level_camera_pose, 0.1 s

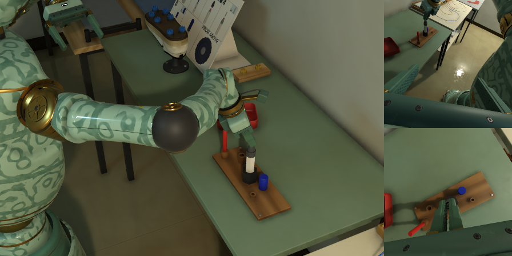R 132 876 1059, 42 90 7, 15 1 -99, 6. L -332 702 1315, 53 55 -65, -75 -5 -66, 110. Camera 1027, -2 62 79, 100 3 0
R533719515542590507515501401006 L417676579553555435425495434110

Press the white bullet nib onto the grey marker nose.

R533719515542591507515501401000
